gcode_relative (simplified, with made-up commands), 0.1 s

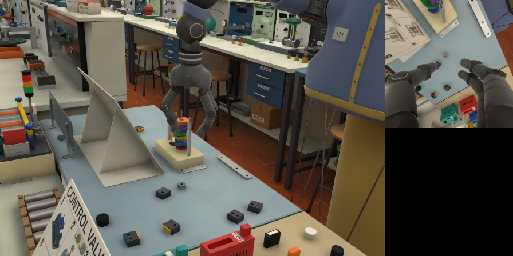R 731 -36 192, -1 -1 -100, -76 65 1, 53, tips 0 -41 177, 15 35 178, -15 33 178. Base. Camera 1208 801 567, -47 -80 -37, -87 49 3

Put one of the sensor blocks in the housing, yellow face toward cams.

G91 G1 X11.1 Y14.3 Z-10.0 A-0.1 B0.1 C-3.1 S49.2
M100 (thumb) 0.0 5.5 -1.0
M100 (index) 0.0 -4.5 -1.0
M100 (middle) 0.0 -3.1 -1.0
